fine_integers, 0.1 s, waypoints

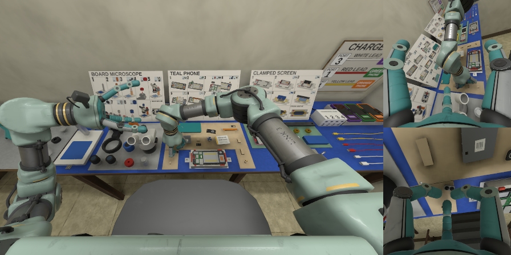R 450 86 25, -2 -2 -100, -63 -78 3, 18, tips 0 -19 130, 14 8 129, -14 8 129. L 404 169 331, 36 -90 -26, -92 -38 3, 142, tips 0 82 147, 71 -41 147, -71 -41 147. Base. Head 0 49. Camera 104 2 599, 66 0 -75, 0 -100 0
44974,8597,2456,29350,-10397,-248,1791,0,-1924,13013,1361,772,12906,-1391,786,12894,40445,16908,33108,17168,-11260,12976,14210,0,8200,14657,7109,-4105,14653,-7108,-4105,14653,0,0,0,-15,8503

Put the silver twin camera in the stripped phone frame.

45812,8690,2596,30327,-8165,-104,2781,0,-2199,13285,1901,1090,13262,-1933,1113,13249,40452,16887,33106,17170,-11272,12982,14210,0,8202,14656,7110,-4105,14652,-7110,-4106,14652,-45,24,5,-39,8484
